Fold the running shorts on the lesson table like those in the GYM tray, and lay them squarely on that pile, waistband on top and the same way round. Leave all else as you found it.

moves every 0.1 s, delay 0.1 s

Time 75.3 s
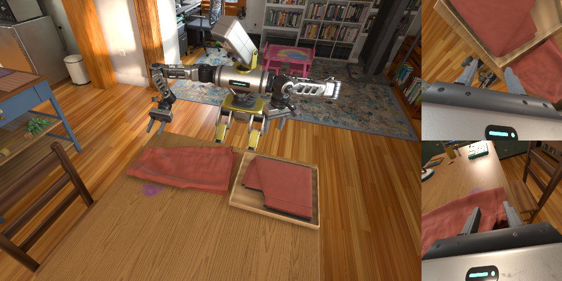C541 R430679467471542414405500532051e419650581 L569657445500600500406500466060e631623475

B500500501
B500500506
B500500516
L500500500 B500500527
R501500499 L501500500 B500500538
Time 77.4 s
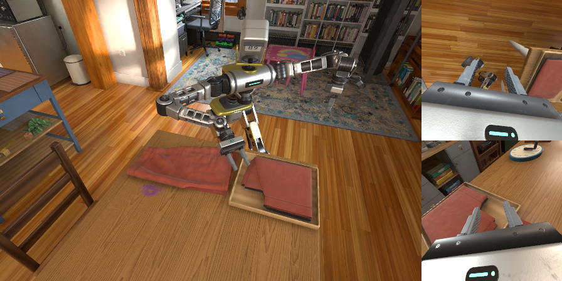C541 R538679411542542420411500454051e448650482 L650657496500600500458500409060e672623562

B500500523
R499500500 L499500499 B500500512
R498501500500501500500 B505500504
B517500500
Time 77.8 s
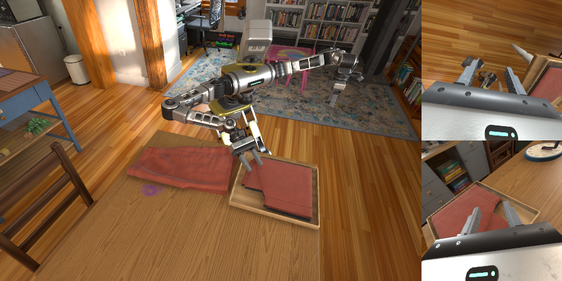C541 R549679411548542423415500447051e454650475 L655657504500600500465500406060e672623571

R500501499500500500500 B533500499
L501501498 B545500499
B548500500
B543500500
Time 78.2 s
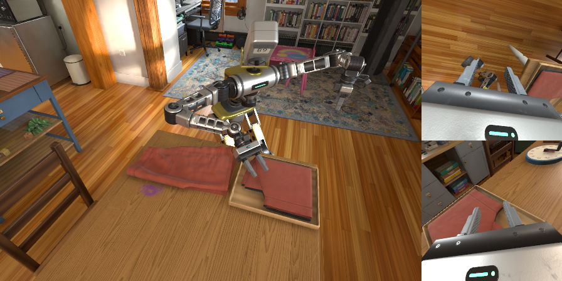C541 R555679400548542423415500448051e460650465 L661657493500600500465500406060e678623560

B530500500
R500499501 B513500500
B501500497
B497500491
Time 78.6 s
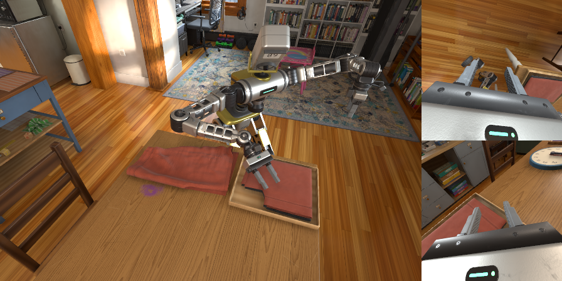C541 R562680388547542423415500448051e468650453 L669657481500600500465500406060e685623548

B498500483
B500500476
R499500500 B501500469
L500500499 B501500462
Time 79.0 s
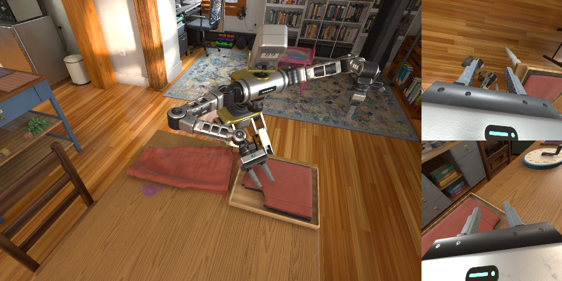C541 R555679390544542421413500452051e463650459 L665657477500600500461500408060e685623543

B500500456
B500500450
R499500500 B500500444
B500500439
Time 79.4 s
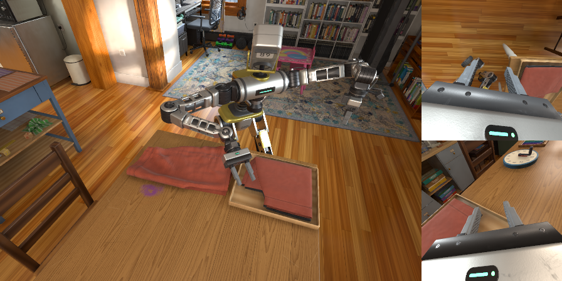C541 R535679392533542416407500463051e453650472 L655657464500600500449500414060e683623527

L499500500 B500500434
B500500430
B500500426
L500500500500501500500 B500500423
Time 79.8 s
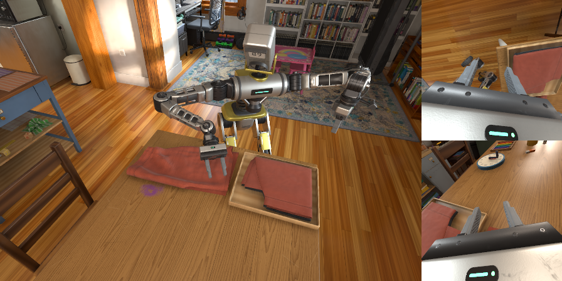C541 R505679400516542411402500482051e441650495 L638657448500600500433500425060e678623504

B500500420
B500500418
B500500416
B500500415
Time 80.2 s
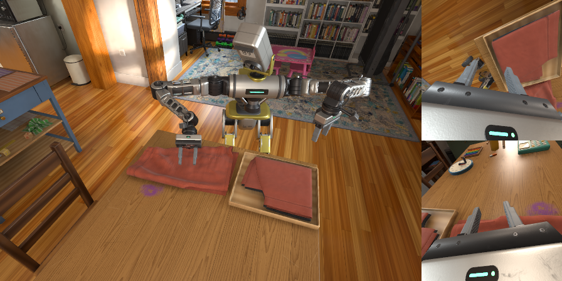C541 R473679418495542409400500506051e432650525 L613657432500600500417500444060e665623478

L499500500 B500500415
R500500501 B500500415
B500500416
B500500417
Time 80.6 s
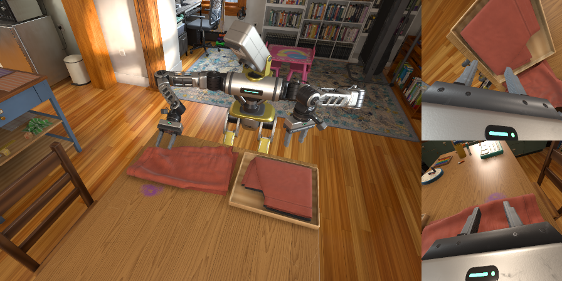C541 R443679445472542414405500531051e432650559 L582657423500600500406500467060e644623454

B500500419
B500500422
B500500425
B500500429
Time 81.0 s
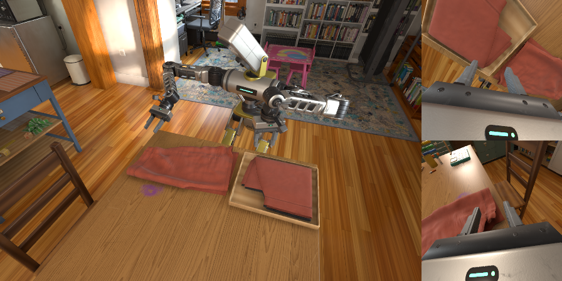C541 R423679477452542423415500553051e439650591 L552657422500600500400500491060e620623437

B500500433
R500500499 L501500499 B500500438
B500500442
B500500448
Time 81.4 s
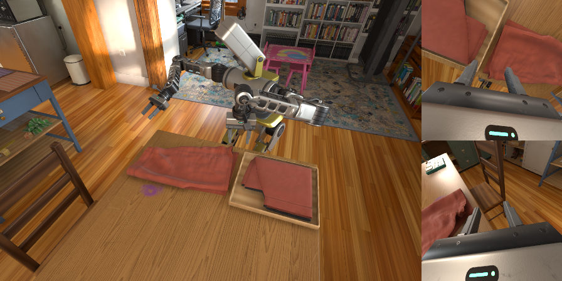C541 R412679507437542434428500569051e451650615 L528657427500600500401500511060e597623427

B500500454
B500500461
R500500499 L501500500 B500500467
B500500474
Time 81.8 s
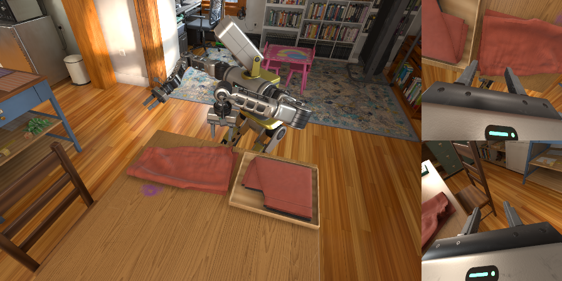C541 R408679528429542444438500579051e462650630 L511657433500600500403500525060e580623424

B500500480
B500500488
R500500499 L501500500500499500500 B500500495
hold
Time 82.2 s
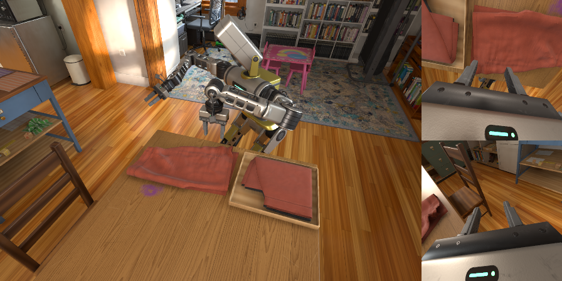C541 R407679538425542449443500582051e467650635 L505657436500600500405500531060e572623423

hold
hold
R511497488504497496500 L494506497
R522495476508494492503 L488512493
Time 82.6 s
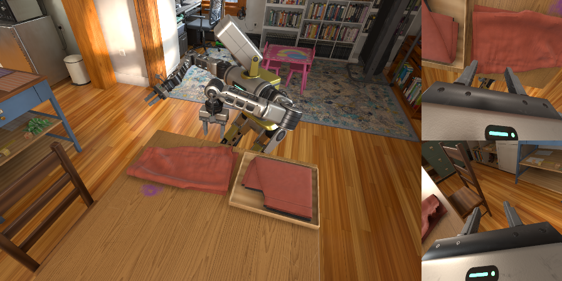C541 R407679538425542449443500582051e467650635 L505657436500600500405500530060e573623423

R527495471509493490500 L485515491
R528496472509493489500 L485513492500500500503
R528497472510493489500 L486513492
R528499472510493490503 L486514492
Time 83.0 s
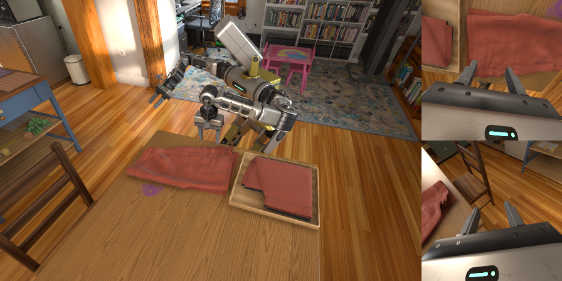C541 R418677527437558448436498577054e460647627 L499662433501600500405501531063e568625423

R528499472509493490500e483485470 L486514492
R529500473509493490500 L485513492500501501500
R529500473509493490500 L486514492
R530502472509493490503 L485514492500500500503
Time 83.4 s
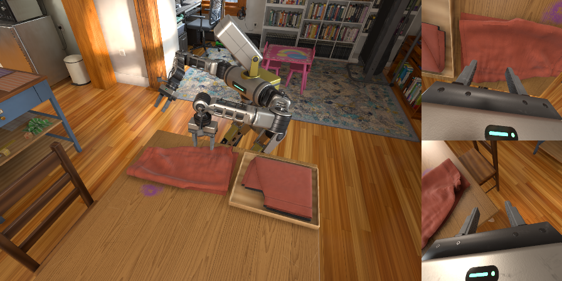C541 R430677515452573452428498569057e453642614 L493668429500600500405500531063e564627423

R530502472509493490500 L486514492
R530502473509493490500 L486513493
R530502473510493491500 L486513492
R529503473510493493504 L485513492500501500500
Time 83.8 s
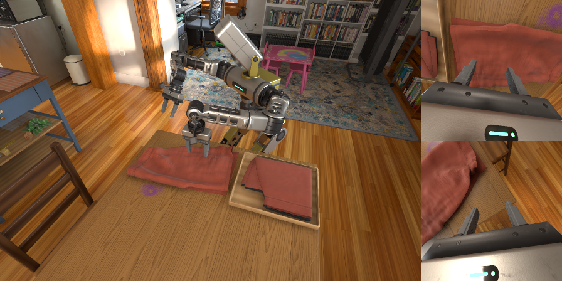C541 R444677504468585459421500561060e448637597 L487674426501600500405500531066e558630424

R530505473510493494500e499490456 L485514492e488503505
R530507473510493495500e502491455 L485514493
R531509473510494495500e504495455 L486514492
R531510473510494494503e507499454 L486514492500500501503
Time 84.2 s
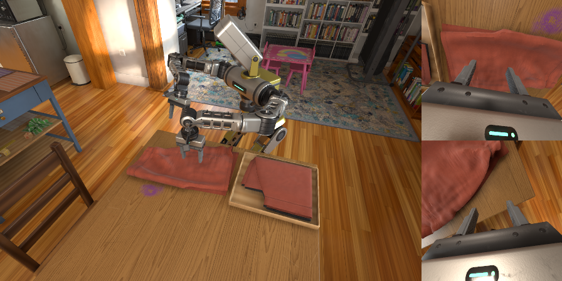C541 R457679492480593471415498552064e448634578 L481680422501600500405501532066e552632426

R531512473510493494500e510501453 L486513492
R531513473510493494500e512503456 L486514492
R532515473510493494500 L485514492499501500500
R532516473510493495503 L486514493
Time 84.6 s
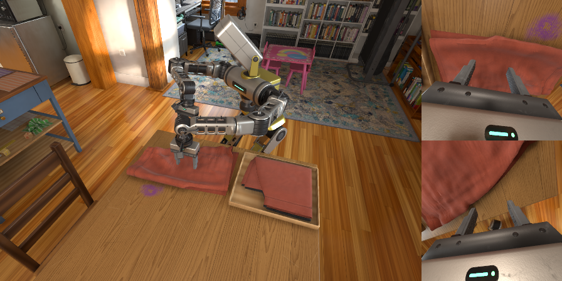C541 R471684481490598484410498543067e453634558 L475686419500600501405500532069e546635429

R532516472509493495500 L486513493
R530515474509494495500 L487512493
R519510484505496496500 L491507495
hold
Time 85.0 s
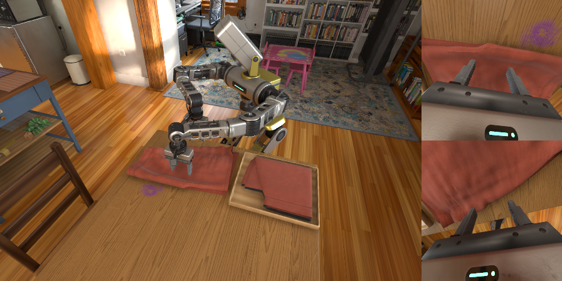C541 R485691469499600499406499534070e462638539 L469691416500600500405500533069e539639433

R500499500500500500500
L500500500
hold
R499502500 L500502500
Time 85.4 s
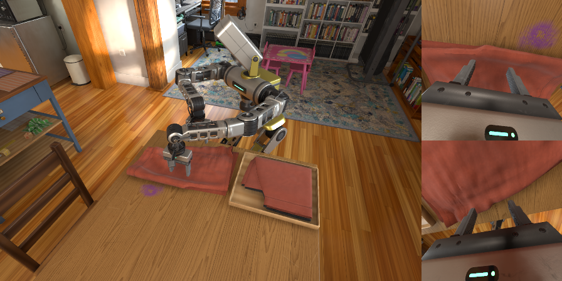C541 R487692468500600500405500533070e464639537 L468692415500600500405500533069e538639434

R499510499 L502509499
R499518498500499500500 L503518498500499500500
R500521497 L503521498
R500520498500499500500e501506498 L502520498500499500500
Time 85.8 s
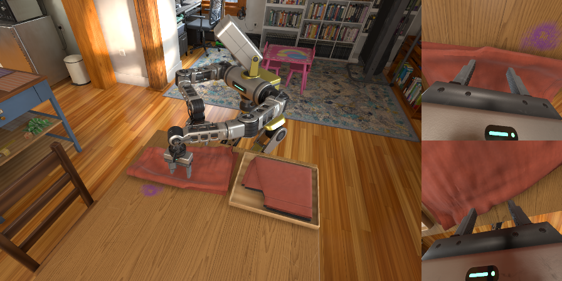C541 R486696468500600500405500532070e464641536 L469696415500600500405500532069e539641433

R500518499500499500500e500505500 L502518499500498500500
R500516499499498500500 L501517499
R500515499 L500514499
R500514500500500500500 L500514500
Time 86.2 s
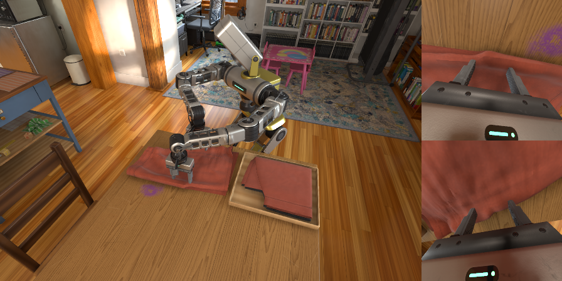C541 R486704467500600500405500530070e464644536 L469704414500600500405500530069e539645432

R500511500 L500511501
R500509500 L500509500
R500506500 L500506500
R500504500 L500504500
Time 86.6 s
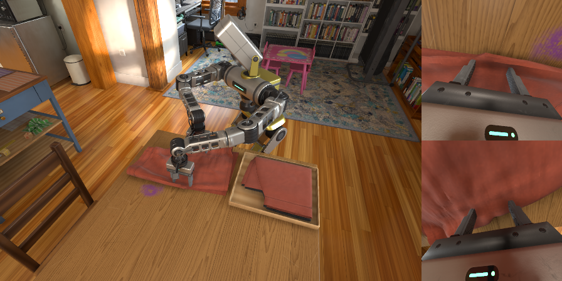C541 R486709467500600500405500530070e464647535 L469709414500600500405500530069e539647432

R500503500 L500503500
L500503500
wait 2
R500503500500500500497 L500503500500500500497
R500503500500500500497
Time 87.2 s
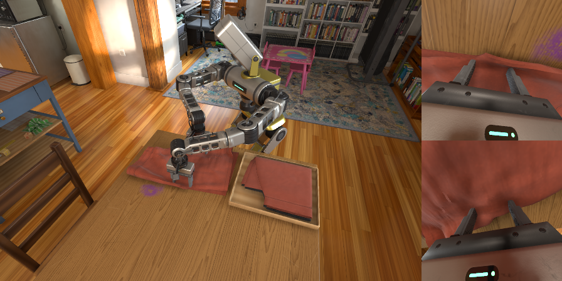C541 R486710467500600500405500530070e464647535 L469710414500600500405500530069e539648432

R499503500501500500497
L501504500
hold
R500503500500500500500
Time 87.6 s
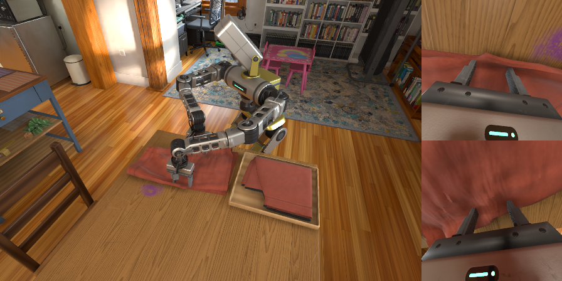C541 R486710467500600500405500530064e464648535 L469710414499600499405500530066e539648432

R500503500500500500495 L500504500501500499493
hold
hold
hold
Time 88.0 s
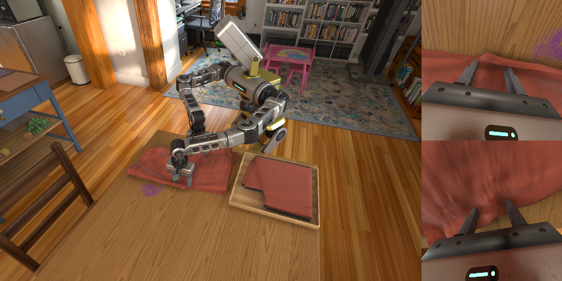C541 R486710467500600500405500530060e464648535 L469710414500600500405500530060e539648432

R499503501500500500493 L501504500500500500493
hold
hold
R499503500501500500493 L500504500500500499493
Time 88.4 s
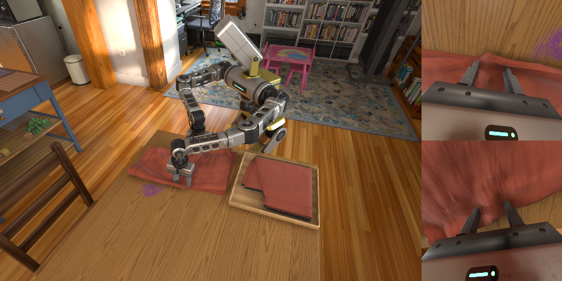C541 R486710467500600499405500530053e464648535 L469710414499600500405499530053e539648431

hold
hold
R499503500500500500493 L501504500500500500493
hold
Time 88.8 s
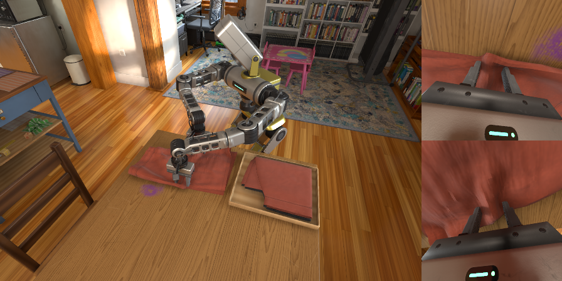C541 R486710467500600500405500530047e464648535 L469710414500600500405500530047e539648432

hold
R500504501501500500492 L500504499500500499493
hold
hold
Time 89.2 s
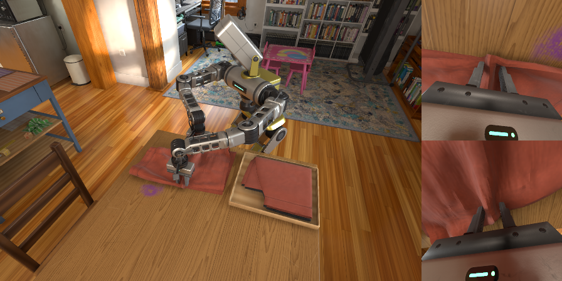C541 R486710467500600500405500530033e464648535 L469710414499600500405499530034e539648432

R500503500500500500493 L501504499500500500492
hold
hold
R500504500501500499492 L501504499500500499493
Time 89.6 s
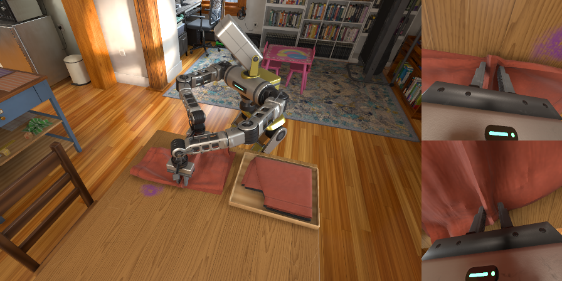C541 R486710467500600499405500530027e464647535 L469710414499600500405499530027e539648431

hold
hold
R500504501500500500493 L501504500500500499492
hold
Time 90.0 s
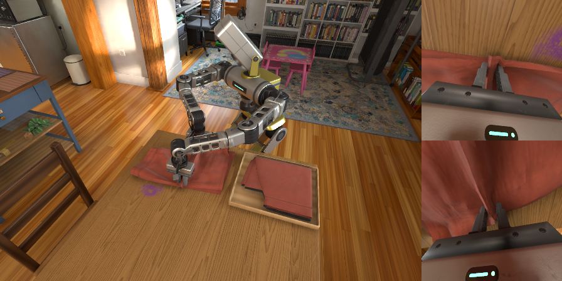C541 R486710467500600500405500530020e464648535 L469710414499600500405499530021e539648432

L501505499
R500504501501500500493 L501505499500500499492
hold
R500504501501500500495 L501506499500500499495
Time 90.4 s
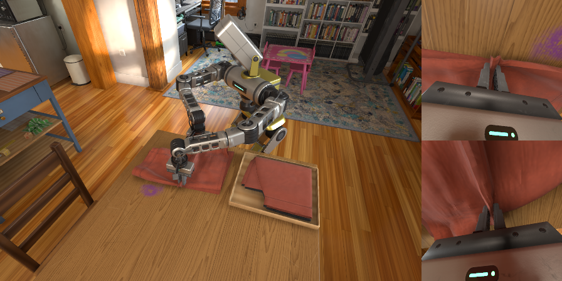C541 R486710467500600499405500530010e464648535 L469709414499600500405499530010e539648432

R500504501501500499495 L502506499500500499495
L502506499500500499495
hold
hold
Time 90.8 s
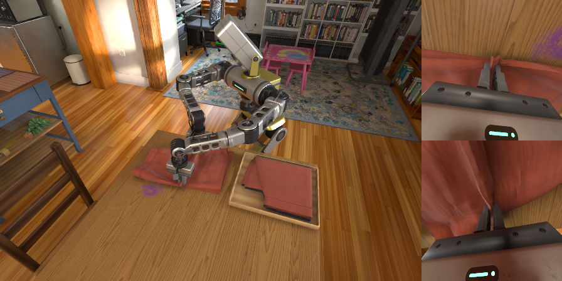C541 R486710467500600499405500530007e464648535 L469709414499600500405499530009e539648432

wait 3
R500499501 L501501499
R500494501 L501496499
R500489501 L501490499
R500484501 L501484499e502487500
R500480501 L501480500e501485500
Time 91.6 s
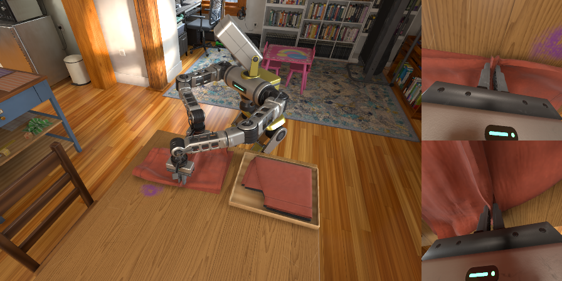C541 R486707467500600500405500530007e464646535 L469707414500600500405500530009e539647432

R500476501 L500476500e501487501
R501472501 L501471500
R502468501 L502467501
R503464502e503477501 L502463502
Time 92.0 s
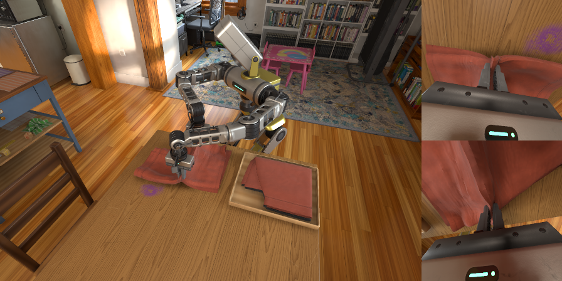C541 R486697467500600500405500530007e464642536 L470697414500600500405500530009e540641432

R503464502e503478502 L502464502
R502476502 L501476501
hold
hold
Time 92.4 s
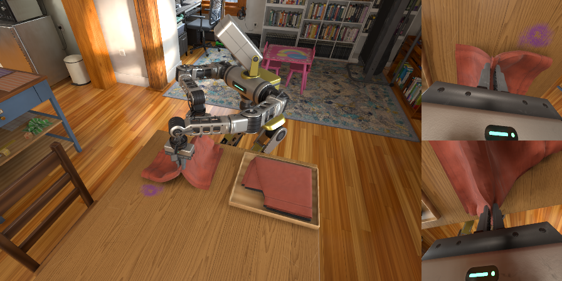C541 R487683468500600500405500530007e465634537 L471683415500600500405500530009e540635433

hold
R500500500
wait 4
R500498500 L500498500
R500493500e500493500 L500493500e501493499
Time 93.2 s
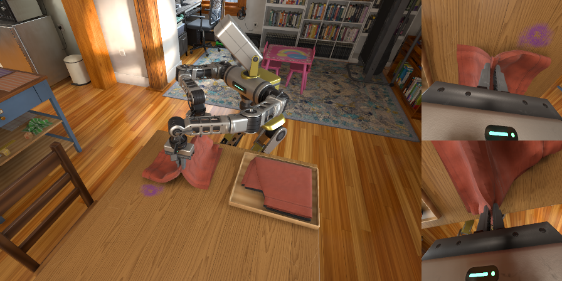C541 R487683468500600500405500530007e465634536 L471683415500600500405500530009e540635433

R500487500e500487500 L500487500e501487499
R500483501e500482501 L501482500e501482499
R500479501e500480501 L500479500e500480500
R500473500e501476500 L500473500e500476501
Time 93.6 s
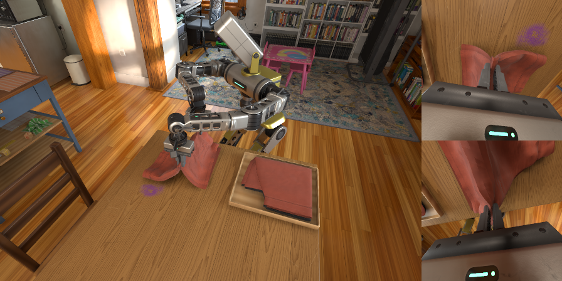C541 R487678468500600500405500530007e465629536 L471679415500600500405500530009e540630433

R500474500e501476500 L500473500e500476501
R500478500e500478500 L500477500e500478500
R500478500e500478500 L500478500e500479500
R500478500e500479500 L500478500e500479500
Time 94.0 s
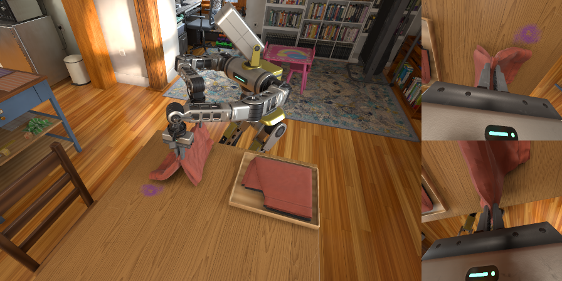C541 R487668468500600500405500530007e465619536 L471667415500600500405500530009e540620433

R501478501e500479500 L500478500e500478500
R500480501e500479500 L500480500e500479500
R500481500e500480500 L500481500e501481500
R500480500e500481500 L500480500e500481500
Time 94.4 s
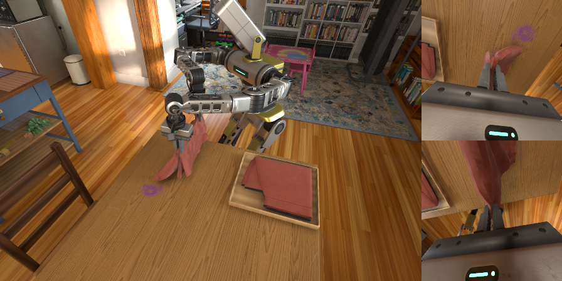C541 R487658468500600500405500530007e465610536 L471658415500600500405500530009e540611433

R501480500e500481500 L500480500e500480500
R500480501e500480500 L500480500e500480500
R500482500e500481500 L500481500e500481499
R500480500e500480500 L500480500e500480499
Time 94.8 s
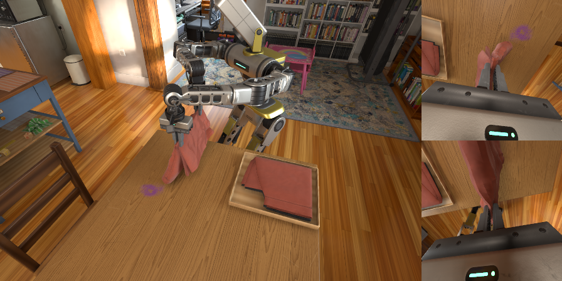C541 R487650468500600500405500530007e465601536 L471650415500600500405500530009e540602433

R500478500e500478500 L500478499e500478500
R500477501e500477500 L500477500e500477500
R500478501e500478500 L500478500e500478500
R500480500e500480500 L500480500e501479500
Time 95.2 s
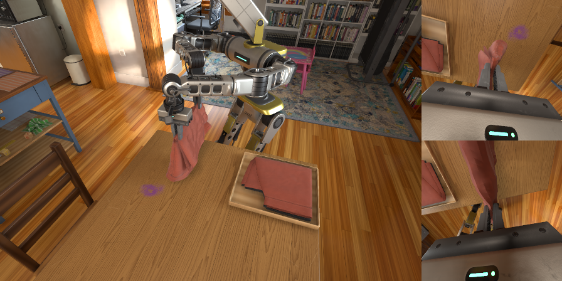C541 R487641468500600500405500530007e465592536 L471641415500600500405500530009e540593433

R500484500e500482500 L500483500e501481499
R500489500e499485500 L500488500e501485499
R500494500 L500494500
hold
